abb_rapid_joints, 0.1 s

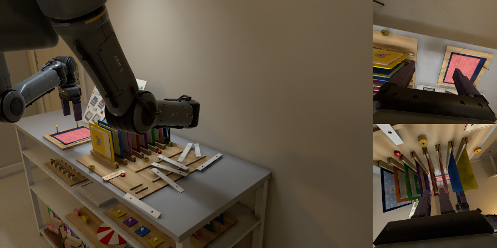R joints 22 -8 -15 55 -65 -28 -11, 469 145 157, 2 86 -51, -100 3 2, 24. L joints -3 -3 35 109 -1 -105 -34, 338 454 168, 0 0 -100, 0 100 0, 94. Torso joints 631. Base. Camera -175 -736 555, 67 66 -34, 70 -71 -1
T_ROB_R: MoveAbsJ [22.5,-7.9,-15.0,54.9,-65.4,-28.0,-11.4], vmax, fine, tool0;
T_ROB_R: g_MoveTo 24.1;
T_ROB_L: MoveAbsJ [-3.4,-2.7,35.2,109.3,-1.2,-105.0,-34.2], vmax, fine, tool0;
T_ROB_L: g_MoveTo 94.0;
Set_torso [630.7];
Set_base [0.0,0.0,0.0];

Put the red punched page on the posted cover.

T_ROB_R: MoveAbsJ [24.2,-8.2,-15.5,51.7,-65.5,-26.5,-13.5], vmax, fine, tool0;
T_ROB_L: MoveAbsJ [-3.3,-2.7,35.3,109.3,-1.2,-105.0,-34.2], vmax, fine, tool0;
